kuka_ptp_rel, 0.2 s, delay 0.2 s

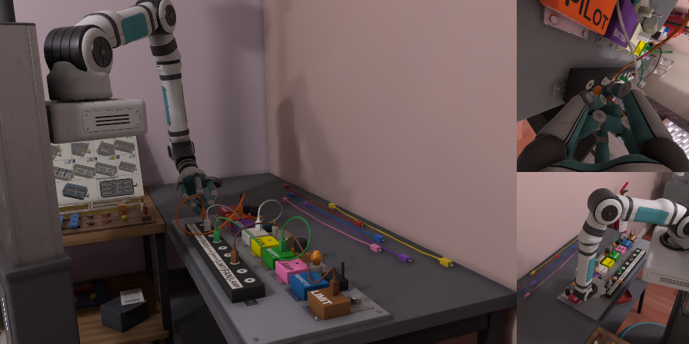R joints -37 65 107 -39 60 -152, 368 62 81, -15 -79 -59, -64 -38 67, 16, tips 0 11 131, 11 -5 145, -14 -19 85, -10 10 146, 14 8 111. Torso joints 866. Base. Camera -225 -1129 445, 54 82 -19, 83 -56 -4

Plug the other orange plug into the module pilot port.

PTP_REL {A1 0.09, A2 0.23, A3 0.33, A4 -0.30, A5 -0.45, A6 0.40}
GRIP(12.6)
